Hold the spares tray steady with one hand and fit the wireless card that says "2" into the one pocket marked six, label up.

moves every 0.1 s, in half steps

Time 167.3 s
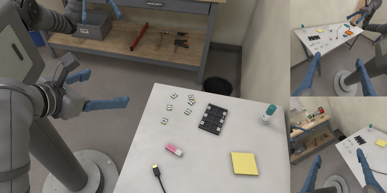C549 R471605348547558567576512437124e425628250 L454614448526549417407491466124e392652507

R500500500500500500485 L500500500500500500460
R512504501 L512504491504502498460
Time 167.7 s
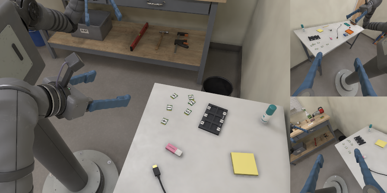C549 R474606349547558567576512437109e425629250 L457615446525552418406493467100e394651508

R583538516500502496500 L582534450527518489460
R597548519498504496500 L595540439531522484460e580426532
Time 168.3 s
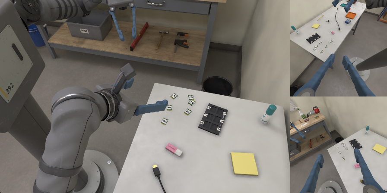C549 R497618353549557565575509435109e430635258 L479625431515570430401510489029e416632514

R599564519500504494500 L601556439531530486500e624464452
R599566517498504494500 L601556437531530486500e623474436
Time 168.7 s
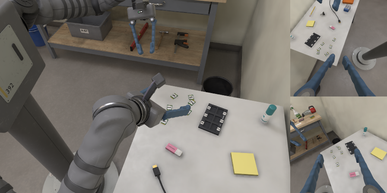C549 R514629356552557564575507434109e433640265 L496635420508581442402517510028e437626504

R593574518 L597562437532534490500
R591574516500504494500 L597566439530534493500
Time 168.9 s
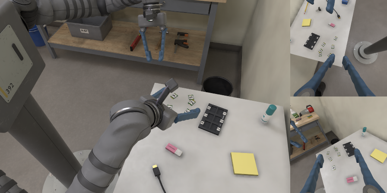C549 R524637358553557563574505433109e434642269 L507642413503587451405517524028e447623497

R591576518500504494500 L595568439530536493500
R589580516e515528557 L593570441528536495500
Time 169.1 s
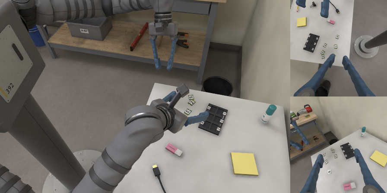C549 R532644360554556563574504433109e436644273 L515648408499591459408516536028e455620489

R587582516498504496500e515526561 L591572442528538497500
R581586514498506496500 L587578444528538499500
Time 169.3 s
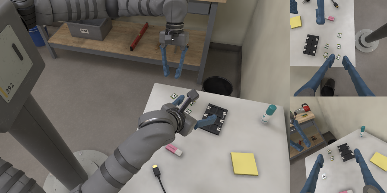C549 R538649361554556563574504433109e437646279 L521653404496593464411514544028e462617479

R579588514498506494500 L586582446528538499500
R571588513 L578584452526536499500
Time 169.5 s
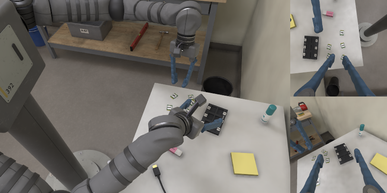C549 R546658362556555561573502431109e439648284 L530662399491596475419508558028e468614468

R561584511 L568580459522534499500
R544570508500504496500 L551570468518528499500
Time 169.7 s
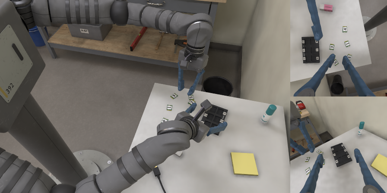C549 R551666363557555561573502431109e440649288 L535669395488598482425503566028e472611456

R530556507 L535556476514522499500
R518536503 L519536485510514500500
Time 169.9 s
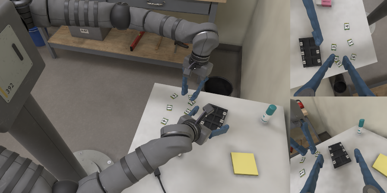C549 R554670364558555561572501431109e440650291 L538673393487598486429501571028e474610446

L510520494
R504506500
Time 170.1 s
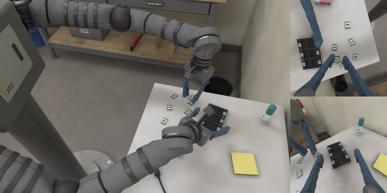C549 R554672364558554560572501430109e440650292 L539675393487598488431499572028e474610442

hold
hold
R500502500 L500502498
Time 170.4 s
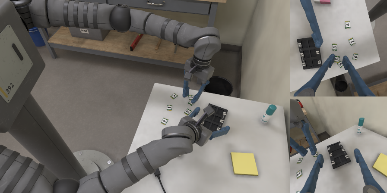C549 R555672364558554560572500430109e440650292 L539675393487598488431500572028e474610442

R502506504 L502512498
R506516506 L502524496
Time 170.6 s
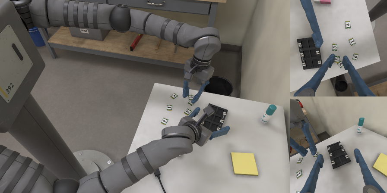C549 R555672364559554560572500430109e440650293 L539675393488599488430500572028e474610442

R508526508 L502534496
R508536508 L502540496
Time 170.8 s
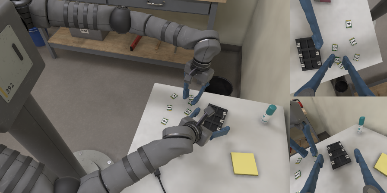C549 R555674365558554560572500430109e441650294 L539678392487598488430500572028e474611441

R506538508 L502538498500502500500
R506536508 L500530498
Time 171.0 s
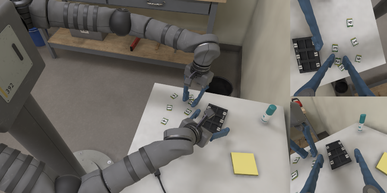C549 R556677365558554560572500430109e441651295 L539682392487598488431500572028e474613439

R506528506 L500524500
R504522504 L500520500
